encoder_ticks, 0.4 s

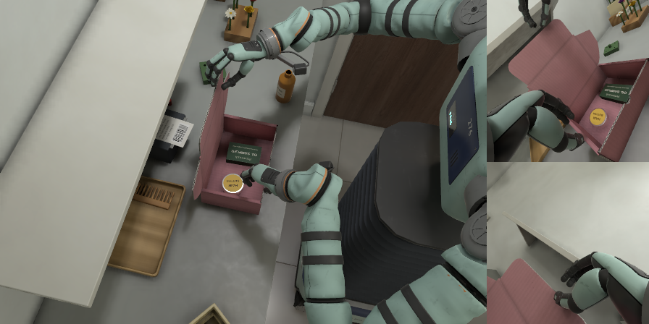R joints 49 39 -32 113 42 -51 57, 572 -39 303, 45 51 -73, 70 30 64, 18, tips 13 26 103, 18 55 104, 3 57 104. L joints 44 49 -49 130 51 -91 86, 448 99 148, 12 -9 -99, -94 31 -14, 25, tips 13 -20 105, 18 -58 105, 4 -58 105. Torso joints 236. Base. Camera 444 496 982, 5 -47 -88, -98 -21 5
2605,2495,1688,3333,2525,1464,2696,18,13,26,103,18,55,104,3,57,104,2553,2607,1486,3523,2632,1017,3029,25,13,-20,105,18,-58,105,4,-58,105,236,0,0,2048

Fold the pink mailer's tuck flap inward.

2594,2269,1703,3363,2275,1008,2982,27,12,19,104,18,60,105,3,59,105,2388,2536,1513,3500,2439,1140,3178,16,13,-24,104,18,-55,105,4,-56,105,236,0,0,2048
